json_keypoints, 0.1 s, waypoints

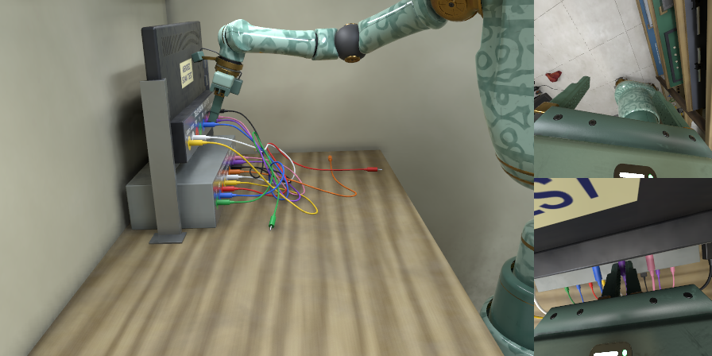R 253 -786 973, 21 -28 -94, -80 -60 0, 11. L 460 243 885, 0 0 -100, 0 -100 0, 110. Base. Camera 1176 181 1230, -72 -62 -31, -64 77 -5
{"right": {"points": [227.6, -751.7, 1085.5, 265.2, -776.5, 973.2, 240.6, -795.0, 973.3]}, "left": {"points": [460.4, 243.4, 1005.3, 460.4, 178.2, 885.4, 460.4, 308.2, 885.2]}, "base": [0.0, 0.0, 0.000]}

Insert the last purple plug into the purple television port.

{"right": {"points": [227.9, -753.0, 1084.9, 263.0, -783.0, 973.7, 247.2, -795.2, 973.8]}, "left": {"points": [461.3, 241.7, 1004.8, 461.2, 176.7, 884.8, 461.2, 306.7, 884.9]}, "base": [-0.1, 0.4, 0.000]}
